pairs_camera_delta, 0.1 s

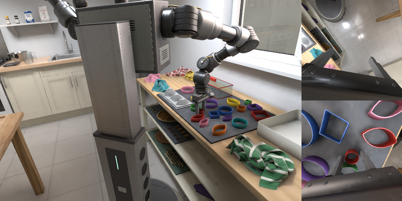R 305 62 1173, 8 91 41, -76 32 -57, 52. L -447 -452 1325, 8 91 40, -92 -9 38, 110. Base. Camera 589, -8 -91 -40

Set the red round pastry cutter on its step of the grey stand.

R: position x=+0 y=+0 z=+0 rotation rx=-0.3 ry=+0.0 rz=+0.0 | L: position x=+0 y=+0 z=+0 | base forward=+0 left=+0 turn_left=+0.0
